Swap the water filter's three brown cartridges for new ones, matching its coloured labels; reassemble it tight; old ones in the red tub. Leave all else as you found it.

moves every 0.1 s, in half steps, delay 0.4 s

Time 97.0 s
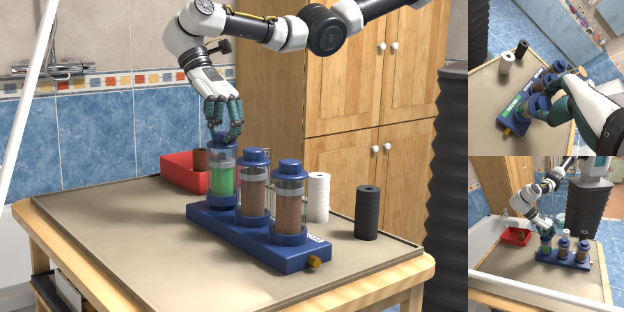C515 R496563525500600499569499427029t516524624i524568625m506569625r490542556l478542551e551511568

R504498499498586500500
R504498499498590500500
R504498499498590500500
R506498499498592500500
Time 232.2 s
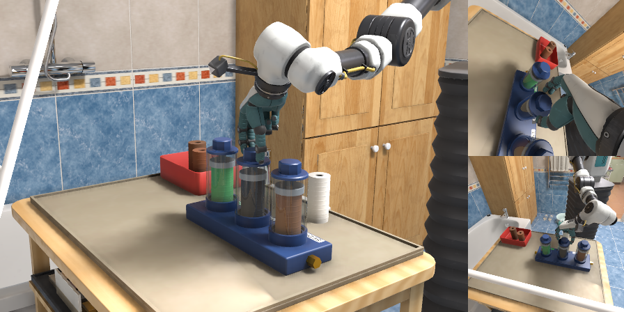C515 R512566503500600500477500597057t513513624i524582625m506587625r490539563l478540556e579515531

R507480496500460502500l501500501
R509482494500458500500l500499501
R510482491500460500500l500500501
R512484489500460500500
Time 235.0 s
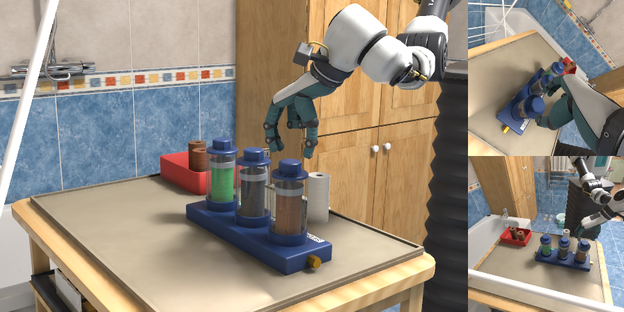C515 R527559482500600500430500571053t515513624i524581625m506581625r490540566l478539560e595523526

R504516501i500495500m500495500
Rt500503500i500496500m500495500
R504500501t500503500i500496500m500495500
Rt500504500i500496500m500498500
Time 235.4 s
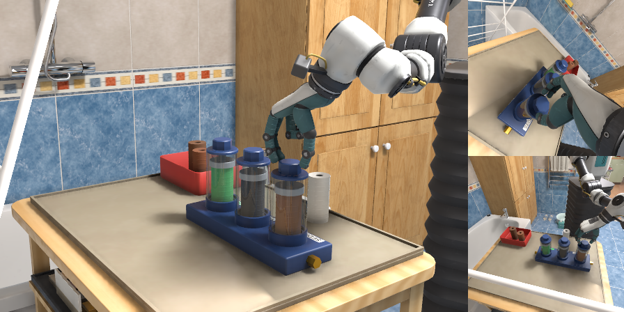C515 R527564482500600500430500571043t515518624i524575625m506576625r490540566l478539560e594524527

Rt500504500i500501500m500501500
Rt500501500i499500500m500499500
R502496501500490500500t502520495i499490497m500489496r500500499l501500499
R502496501500472500500t504539484i497478493m499478491r500500497l501500497
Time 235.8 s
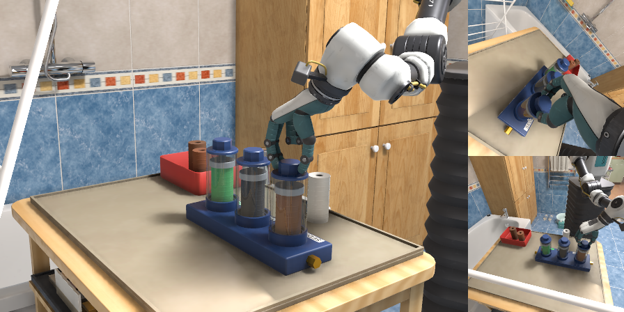C515 R527566482500600500430500571034t515521624i524571625m506571625r490540566l478539560e595525527

R502496501500446500500t507552471i497470489m499472486
R502496500498420500500r500500497
R502496500498400500500t504551471i496469488m501474487r500500497l500500498
R499496496499386502500t501551471m503478490l501500498
R500496494499378502500r500500497l501501498
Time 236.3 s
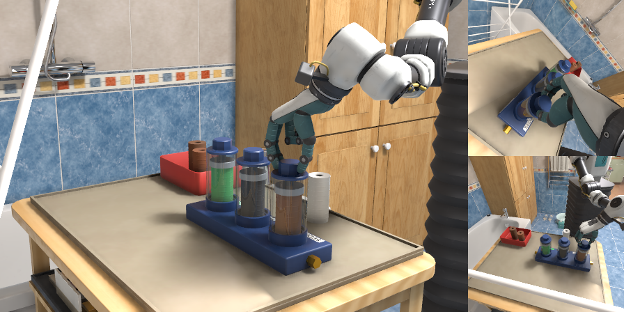C515 R527566482501600500422500562029t517525624i523570625m505568625r490540564l479540558e597530530

R503496495498378500500t504552470i490471488m502478489r500500497l500501498
R503496497498380500500m505477488l500500498
R501496496498380500500t513548472i488471488r500501497l500500498
R503494495500378500500
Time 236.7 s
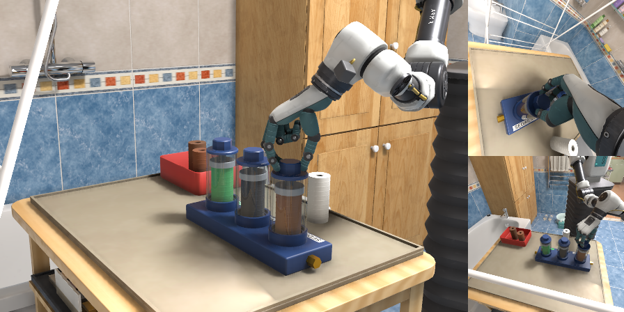C515 R527566483501600500400501498026t515525624i531567625m501565624r490540561l479540555e601543543

R503496495500380500500t514548472i490469486m506478487l500501498
R505496495500382498500i497463484r500501499
R508496492500380498500
R517496494501384496500t507547472m501478488r499502499l500501500
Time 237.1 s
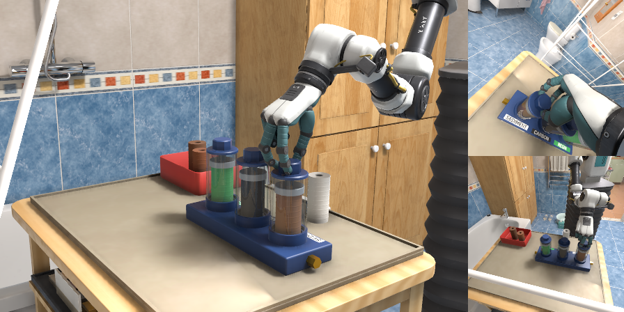C515 R527566483500600500427500432022t508528623i529568625m499563624r490540558l479540553e594547554

R520496497501388496500
R521496501501396496500i490463483m500479489
R519496503501412496500
R515498509503428497500t506536484i493475490m497485493
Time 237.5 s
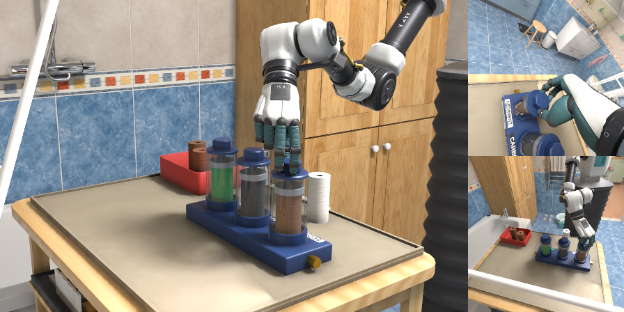C515 R525566483498600501500501400024t515528623i529571626m505564624r490541556l478541551e578540559

R509496512503460497500t510510499i501497500m496494498
Rt512496502i505508502m497501501
R506494515504502499500t512495501i506509501m499504500
R508496515504514499500t511493501i504510500m499506500
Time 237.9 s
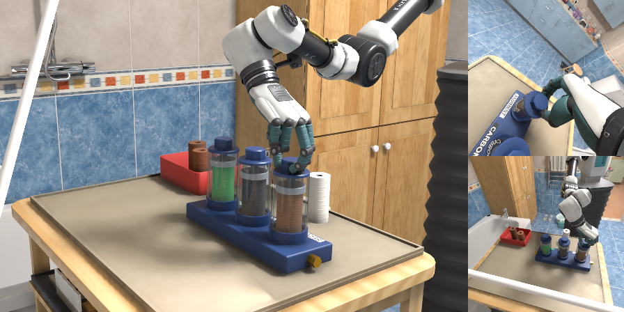C515 R526566480499600498565500424020t506530622i525566625m512563624r490543556l478542551e569525548

R509498512504534499500t511487501i499511500m499514500r500499502l500500503
R508498506504558499500t509489501i496506500m499514500r500498506l501498505
R505498503502580500500t504493501i495502500m498512500r500499504l501497504
R502498501502596500500t499500501m499503501r501497504l501498504
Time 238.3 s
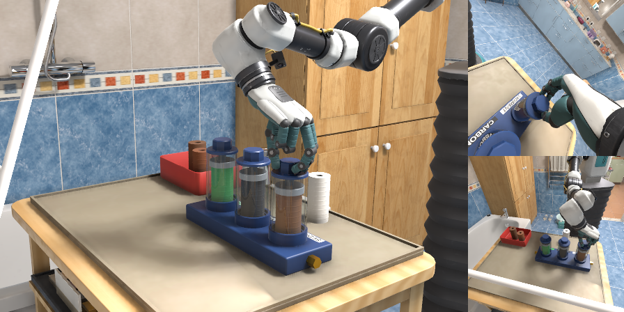C515 R526565481500600499577499436031t507523623i529572626m508567625r490543556l478542551e568519544

R502498501500608500500i498499500m500498501r500498503l500500502
R502498500500614500500i499499500r500499503l500500502
R504498499500618500500m500498500r500500502l500500502
R504496499500620500500t499501500r500500502
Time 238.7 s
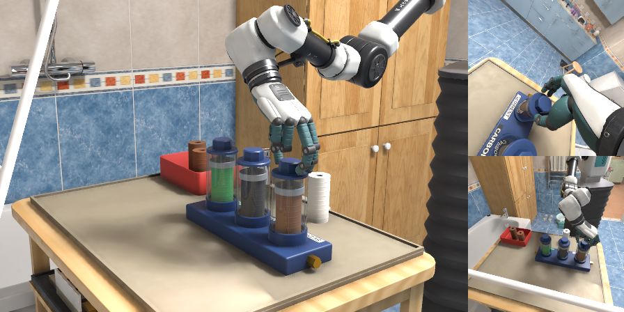C515 R527565482500600500550500414053t518512624i526580626m507581625r490541561l478540555e571530553

R504496501500620502500r500500502
R504498501502620501500r500501501l501500501
R502498500502618501500r500501501
R502498500502620501500
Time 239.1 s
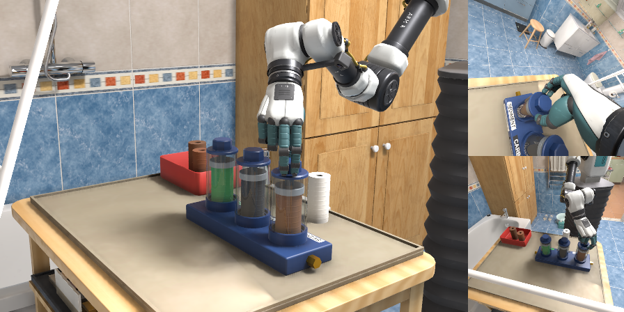C515 R527566482501600500476500403049t516514625i524579626m506579626r490539564l478539558e582543560

R502498500502620500500
R504498499502618500500t500504500i500496500m500496500
R504496501502614501500t500505500i500495500m500494500
R504496501504612501500t500505500i500495500
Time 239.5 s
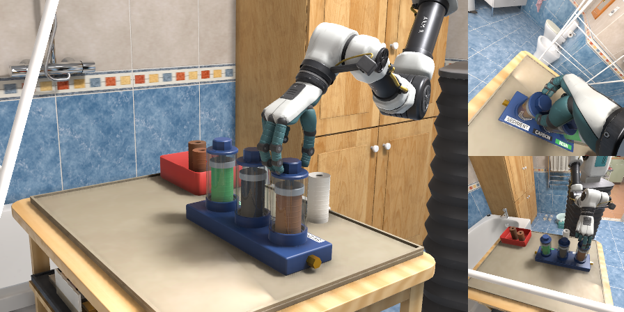C515 R527566482501600499408500462048t515515625i524578626m506579626r490540566l479539560e600545546

R504496501502598500500t500505500i500494500m500495500
R502494501500578500500t500505500i500495500m500495500
R503494503500548500500t500506499i499497499m500497499
R505494503500518500500t502524493i498489497m500489496r500501498l500500498
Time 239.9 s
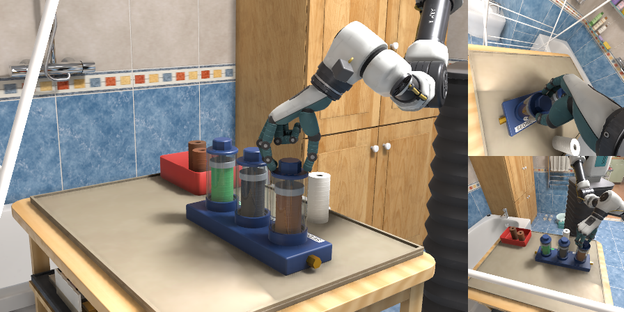C515 R527566482500600499409500540041t515519625i524575626m506575626r490540566l479539560e598532532

R504496501500484500500t505540483i497481494m499482492r500500497
R502494501500456500500t506540482i498480493m499482492l500500497
R502494501500428500500t505538484i498479494m499481493r500500497
R500494502500404500500t504535486i498480494m500483494r500500497l501501498
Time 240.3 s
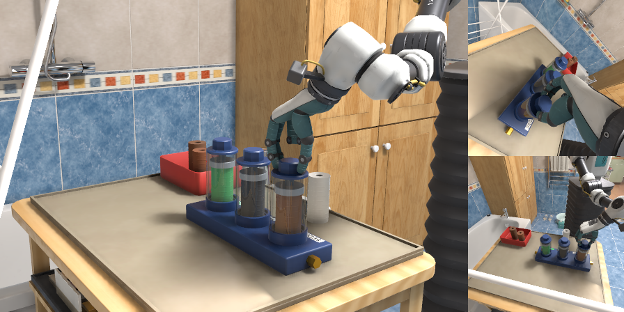C515 R527566482500600500437500577033t514522625i524570625m506571625r490540566l479539560e594522526

R500494502498390500500t503528490i498484496m500486496r500500497l501501498
R502494500498384500500t502521493i499488497m501490497r500500497l501501498
R502494500500382502500t501515496i499491498m501494498l500500498
R502496500500380502500t500511498i499493499m501496499r500501497l500500498
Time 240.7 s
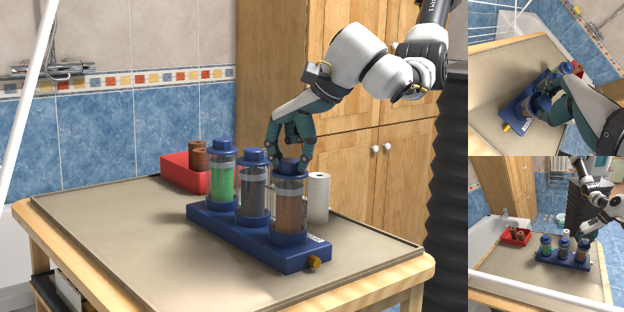C515 R527566482501600500418501557029t515525624i524570625m505569624r490540563l479540557e597530530

R504494499500380500500t499508498i499495499m500497499l500500498
R504496499500380500500t499507499i500496500m500498500l500501498
R504496499500382500500i500495499r499501499
R506496500498382499500t500513498i499493499m500496499r499502499
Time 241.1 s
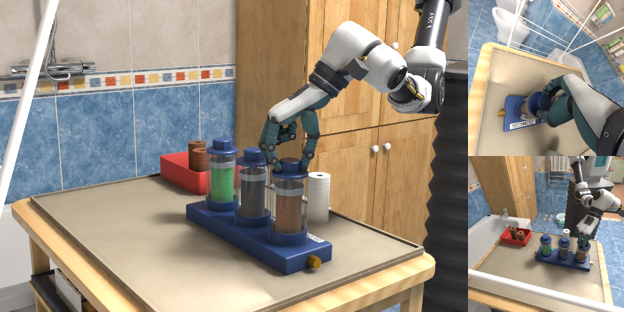C515 R527566482500600500404500473031t516524624i524570625m506569625r490540559l479540554e599545548

R506496500500380498500t501518496i499491498m500493498
R504496501500380498500t501516496i499492498m500494498
R504496499500384498500t501512497i499494498m500495498
R506496500500392498500t501509498i499495499m500497499l500500499
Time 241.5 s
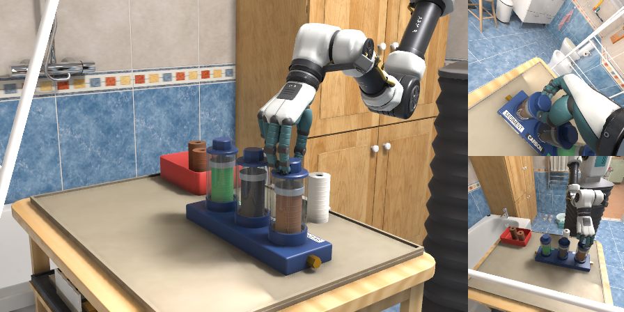C515 R527565482499600501454500411032t515523625i524570625m506569625r490541557l479541552e585544559

R506496500500402498500t501508498
R506494500500418498500t501513497i499493499m500495499
R506494500498434500500t502519495i499490498m500492498
R505494503498460500500t502522494i499489497m500492497
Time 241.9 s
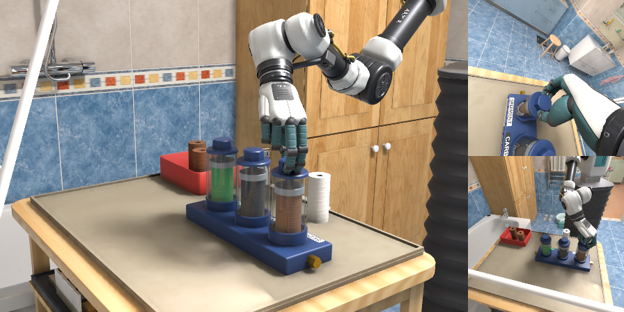C515 R526565482500600501524501403031t515524624i524570625m506569625r490543557l478541552e574536557

Rt502521494i499490497
R505496503t501518496i499492498m500494498
Rt501517496r500500499
Rt502518496
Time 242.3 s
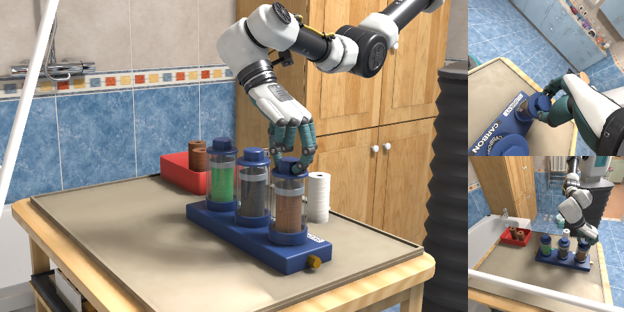C515 R527565482500600500574500432031t515523624i523569625m506568625r490543556l478541551e568520545

R504496501500502502500t501509498i500496499m500497499
R504496501500506502500t501500500i501500500m500499500r500500501
R504496501500522502500t500498500i500502500m500502500
R504496501500546500500t500496500i500504500m500504500
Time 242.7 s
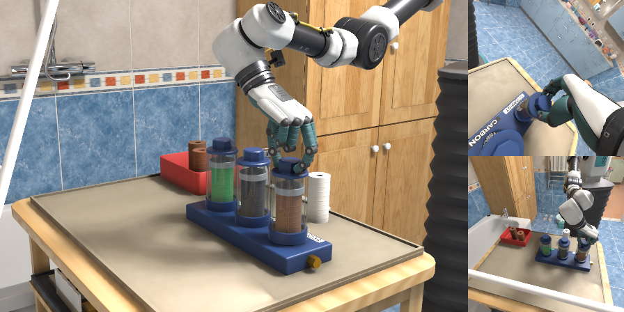C515 R527565482501600500578499438031t514523624i524569625m505569625r490543556l478541551e568517543

R502496501500572500500t501493500i499508500m500509500r500499502l500499501
R502496501500590500500t502493500l500499503
R502496501500602500500t501496500m501505500r500498506l501497504
R504498501500610500500t500499500r500500504l501499506
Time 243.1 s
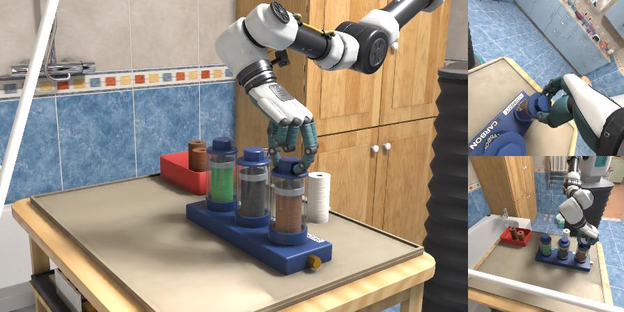C515 R527565482500600500572500431034t513521624i524571625m505570625r490543557l478541551e568520544

R506498499500616500500t500501500r500499503l500500504
R506496499500620500500r500500502l501500503
R504496499500620500500r500500502l500500502
R502498500500618502500r500500502
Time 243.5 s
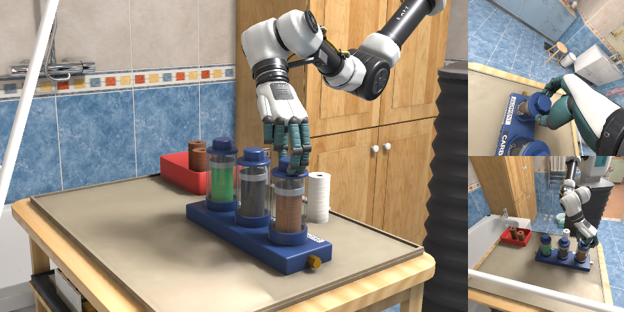C515 R527565482500600500517500402049t515514624i523578625m506578625r490541561l478539554e574535557

R502498500502618501500r500500502l500500502
R502498500502620501500
R504496499502620501500r500500502
R504496499502620501500
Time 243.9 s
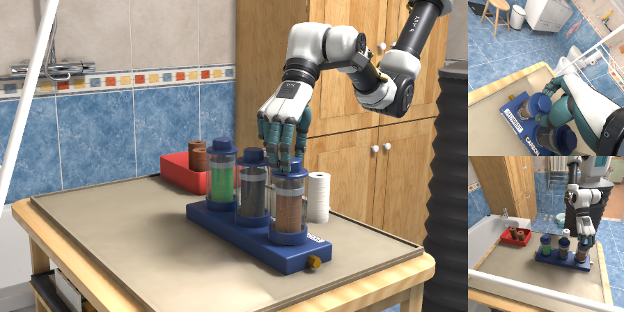C515 R527565482501600500440500420048t515515624i523578625m506578625r490541564l478539558e589546557

R504496499502618501500t500505500i500495500m500495500
R502496500502614500500
R502496500502608500500t500505500m500495500
R502494501502592500500t500504500i500495500m500495500
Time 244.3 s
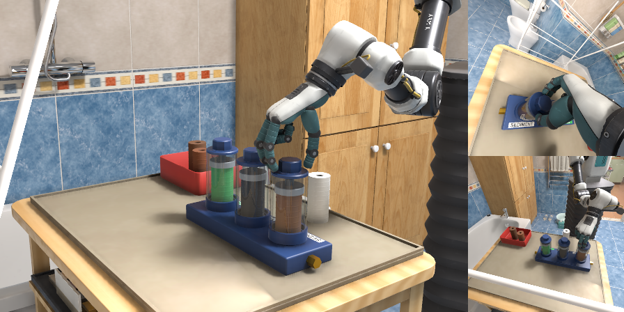C515 R527565482501600499400501490048t515515624i523578625m506578625r490541566l478539560e600544545

R505494503502572501500t500504500m500495500
R505494503500538502500t500504500i500496500
R504496501500506500500t501510498i500496499m500495498r500500499l501500499
R504496501500470498500t503531490i498485496m499485494r500500497l501500497
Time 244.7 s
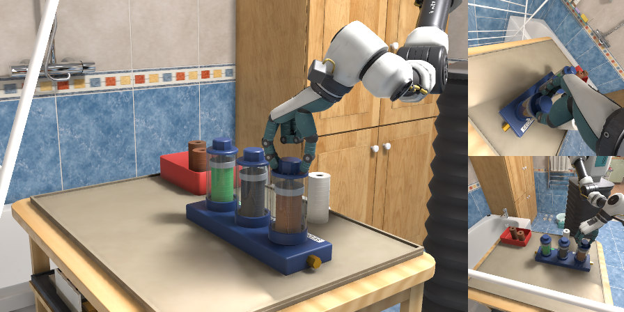C515 R527565482500600500422501562038t515520624i523573625m506573625r490541566l478539560e597530531

R504496501500442500500t506547478i497477492m499477489
R502496501498414500500t504542481i498479493m499479491r500500497l501500497
R502494501498398500500t503538484r500500497l501500497
R502494501500388500500t501532488i498483495m500483494
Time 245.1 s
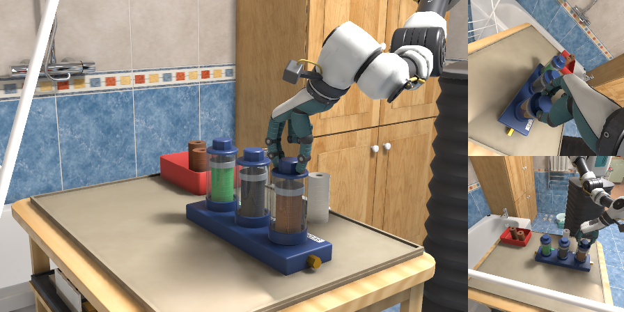C515 R527565482500600500433500574031t516524624i524570625m506570625r490541565l479539559e594523526

R502496501500382502500t500525492i498486497m500486496r500500497l500500498
R502496501500380502500t499517495i498491498m500490497r500500497l500500498
R502496501500382500500t498510498i499495499m500494499l500500498
R500496500500380500500t498508498r500501497l500501498
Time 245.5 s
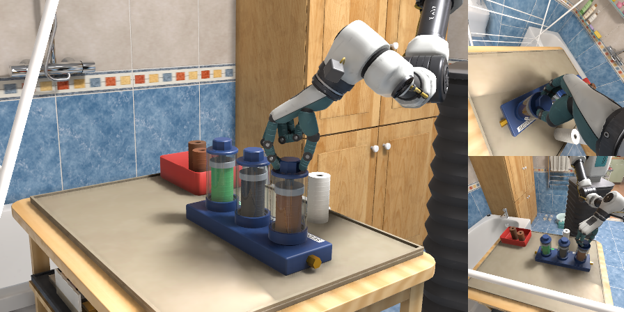C515 R527565482501600500404501527029t517525624i524569625m506570625r490541562l479539556e599535534

R502496500500382500500t498507499i500496499m500495499l500501498
R502496501500380500500t498507499i500497500m500496499
R502496501500380498500t499512497i500496499m500495498r499501499l500501499
R502496501500380498500t499516497i499494499m500493498
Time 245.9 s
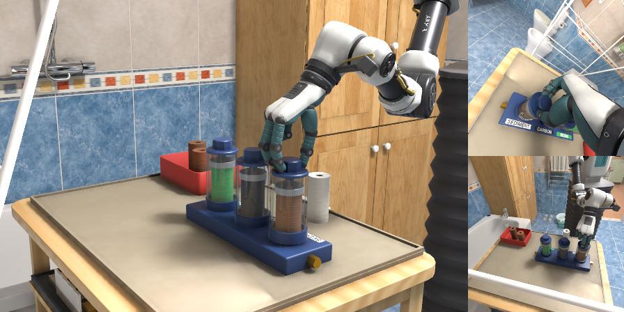C515 R527565482500600501415500447031t516523624i524569625m506570625r490540559l479539553e598545548

R502496501500382498500t499515497m500494498r499502499l500501500
R502496500500388498500t499518496i499493499m500492498l500501500
R502496500500396498500t499516496i499493498
R502496500500408498500t499514497i499494499m500494498
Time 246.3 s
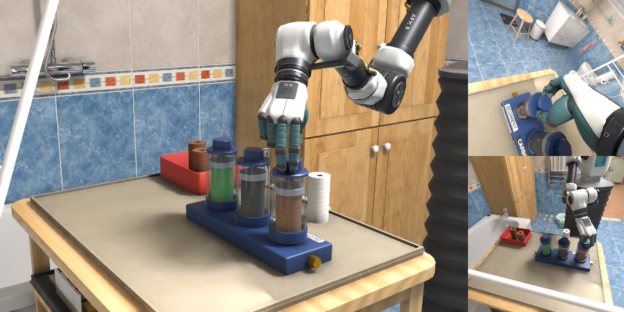C515 R527565482499600501491501400031t516522624i524569625m506569625r490542557l478541551e580541559

R502496500501422498500t498512498i499496499
R502496500501444498500t499506499i499498500m500497499
R504496499501474498500t499501500i500499500m500499500
R502496500500508500500t499498500i500501500m500502500
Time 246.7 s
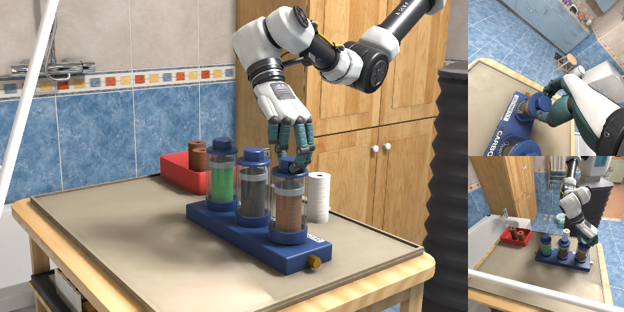C515 R527565482499600500553501415031t516523625i524568625m506569625r489543556l478542551e572531553

R502496501500540500500t498496500i500503500m500504500
R505496503502566500500t498492500i500509500m500510500r500499502l500499501
R505496503501586498500t498493499i499509499m500508500r500498503l501498503
R504496501500600500500t499497500m500505500r501497504l501497504
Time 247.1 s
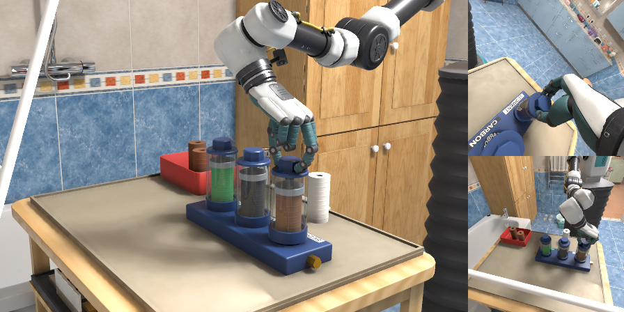C515 R527565482500600500577500436033t517521625i524569626m507569626r489543556l478542551e568518543

R504496501498610500500i500502500r500499506l501499505
R506496500498616500500i500499500r500500504
R506496499500618500500t500501500r500500502l501499503
R504496499500620500500i500499500r500500502l500500502
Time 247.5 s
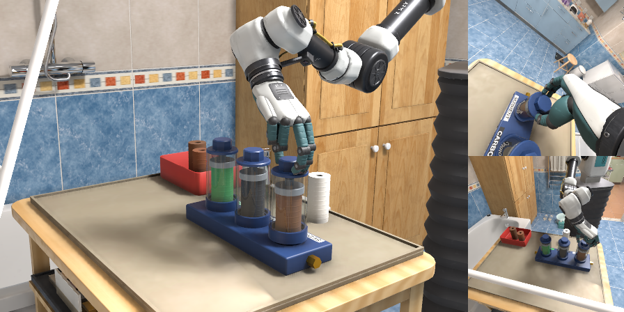C515 R526565482500600501529501404050t515514624i523579625m507579626r490541559l478540554e573534556

R501496498500620500500r500500502l500500502
R502498500502620500500r500500502
R504496499502620501500r500500502
R504496499502620501500
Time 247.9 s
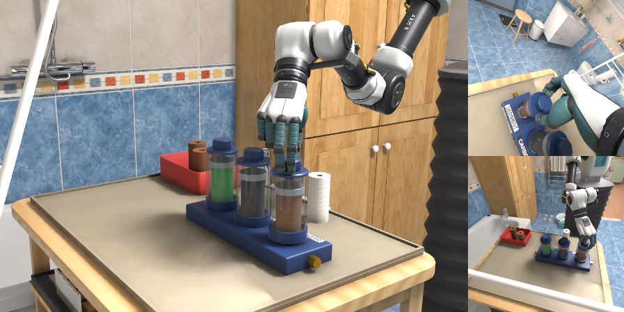C515 R527565482501600500451500413048t515515625i524578625m507579626r490540563l479539558e588545558

R504496499502618501500
R504496499502616500500t500505500i500495500m500495500
R504496499502616500500
R502496500502610500500t500505500i500495500m500495500
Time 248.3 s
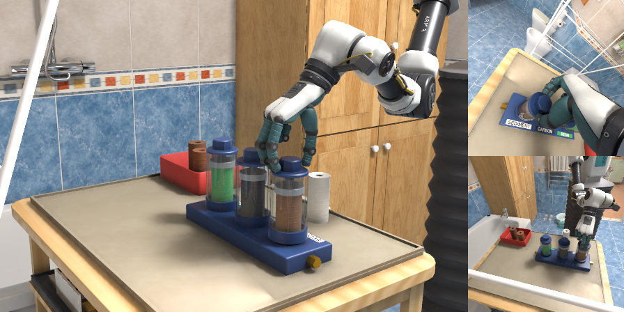C515 R527565482501600499403500478048t515515625i524578625m507579626r490541566l478539559e600544545

R502496501502592500500t500505500i500495500m500495500
R503494503502574500500t500505500i500495500m500495500
R505494503502544500500t500505499i500498500m500497499
Rt502525493i499489497m499488496r500500498l501500499
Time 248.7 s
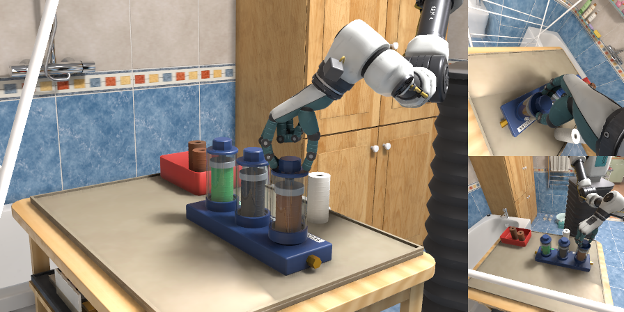C515 R527565482500600499411501545040t515519625i524574625m507575625r490541566l478539559e599535534

Rt505542481i497479493m499480491r500500497l501500497
Rt505543480i497478493m499479491
Rt504539483r500500497
R503494503498488500500t503533487i498482494m499482493r500500497l501500498
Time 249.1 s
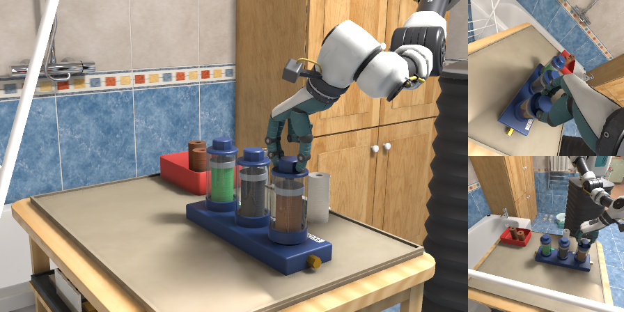C515 R527565482500600500439500579032t515524624i524570625m507571625r490541566l479539559e593520525

R503494503498462500500t502528490i498485496m499485495l501500498
R502494501500432500500t501520494i498489498m500489497r500500497l500500498
R502494501500408502500t499514497i499493499m500492498l500500498
R502496501500394502500t498509498i499495499m500495499r500501497l500500498
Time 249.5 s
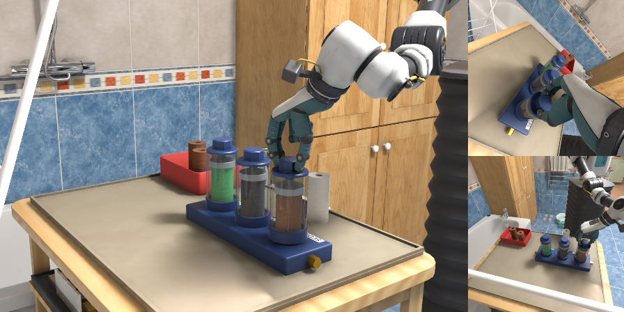C515 R527565482500600500437500577029t516525624i524569625m506570625r490540562l479539556e593521525

R502496501498388500500t498507499i499496499m500496499l500501498
R502496501500384500500t498505499i499497499m500497499
R504496501500380500500r499501499l500501500
R504496501500380500500t498509498i500495499m500496499l500501500
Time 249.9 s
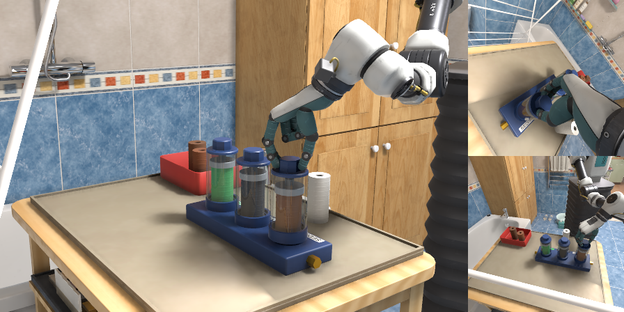C515 R527565482500600500405500531031t516524625i524570625m506570625r490540559l479539553e600536535

R502496501498380500500t499514497i499493499m500493498r500501499
R502496501498378500500t499520495i499489498m500490497r500501499l500501499
R502496501498380500500
R502496501500380498500t499519495r500501499
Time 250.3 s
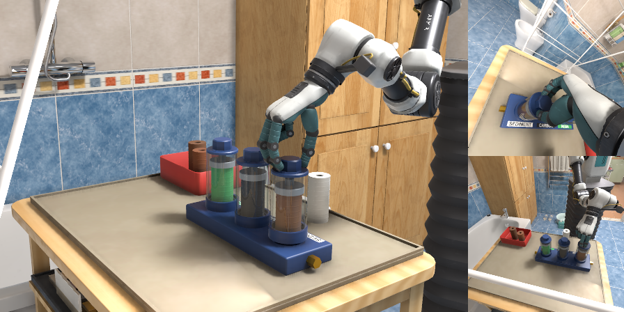C515 R527565482501600501412501453032t516523625i524570625m506571625r490542557l478541552e598545549

R502496501500380498500t499516496i499492498m500492498
R502496500500382498500t499512497i499494498m500494498
R502496500500388498500t498510498i499495499m500495499
R502494500500396498500t498509498i499496499
